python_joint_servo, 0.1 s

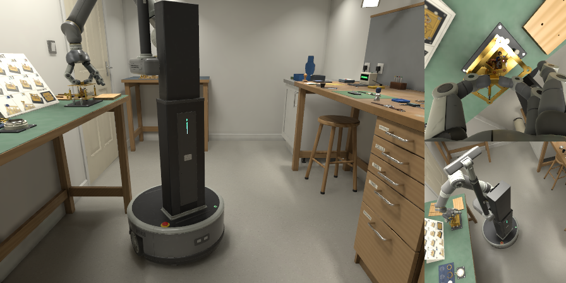R joints -84 26 -22 120 1 44 128, 254 404 989, 1 -4 -100, 9 -100 4, 12, tips 0 -20 157, 30 95 176, 0 15 159, -30 97 176. Torso joints 841. Base. Camera -1385 684 1130, 79 -54 -30, -57 -82 0
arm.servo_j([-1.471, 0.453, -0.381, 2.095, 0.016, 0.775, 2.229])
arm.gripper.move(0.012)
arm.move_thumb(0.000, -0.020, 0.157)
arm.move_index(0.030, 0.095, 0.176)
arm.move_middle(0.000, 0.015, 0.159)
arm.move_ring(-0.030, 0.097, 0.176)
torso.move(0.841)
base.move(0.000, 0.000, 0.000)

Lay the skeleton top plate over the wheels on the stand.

arm.servo_j([-1.464, 0.471, -0.373, 2.096, 0.033, 0.752, 2.227])
arm.gripper.move(0.000)
arm.move_thumb(0.000, -0.010, 0.152)
arm.move_middle(0.000, -0.002, 0.150)
